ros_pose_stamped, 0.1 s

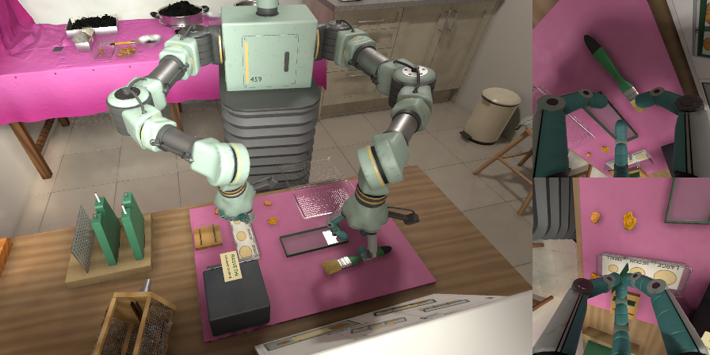R 514 -124 75, -29 8 -95, 91 -29 -30, 0, tips 0 -10 146, 7 4 146, -6 4 146. L 628 137 79, -2 2 -100, 100 9 -2, 42, tips 0 29 133, 24 -15 132, -25 -15 132. Base. Camera 1051 -126 688, -73 9 -67, 12 99 1
right_pose: {position: {x: 0.5143, y: -0.1238, z: 0.0746}, orientation: {x: -0.796, y: -0.586, z: 0.095, w: 0.119}}
right_gripper: {position: 0.0003}
right_thumb: {thumb_x: 0.0000, thumb_y: -0.0095, thumb_z: 0.1464}
right_index: {index_x: 0.0067, index_y: 0.0037, index_z: 0.1457}
right_middle: {middle_x: -0.0062, middle_y: 0.0038, middle_z: 0.1462}
left_pose: {position: {x: 0.6280, y: 0.1374, z: 0.0795}, orientation: {x: -0.674, y: -0.739, z: 0.000, w: 0.014}}
left_gripper: {position: 0.0417}
left_thumb: {thumb_x: 0.0000, thumb_y: 0.0294, thumb_z: 0.1325}
left_index: {index_x: 0.0245, index_y: -0.0146, index_z: 0.1322}
left_middle: {middle_x: -0.0248, middle_y: -0.0146, middle_z: 0.1323}
base: {forward: 0.0000, left: 0.0000, turn_left: 0.000}

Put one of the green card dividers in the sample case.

right_pose: {position: {x: 0.5141, y: -0.1227, z: 0.0683}, orientation: {x: -0.791, y: -0.591, z: 0.095, w: 0.123}}
right_gripper: {position: 0.0000}
right_thumb: {thumb_x: 0.0000, thumb_y: -0.0003, thumb_z: 0.1418}
right_index: {index_x: -0.0003, index_y: -0.0039, index_z: 0.1408}
right_middle: {middle_x: 0.0010, middle_y: -0.0038, middle_z: 0.1412}
left_pose: {position: {x: 0.6279, y: 0.1371, z: 0.0795}, orientation: {x: -0.674, y: -0.739, z: -0.001, w: 0.014}}
left_gripper: {position: 0.0416}
left_thumb: {thumb_x: 0.0000, thumb_y: 0.0287, thumb_z: 0.1324}
left_index: {index_x: 0.0240, index_y: -0.0141, index_z: 0.1315}
left_middle: {middle_x: -0.0248, middle_y: -0.0147, middle_z: 0.1322}
base: {forward: 0.0002, left: -0.0002, turn_left: 0.000}
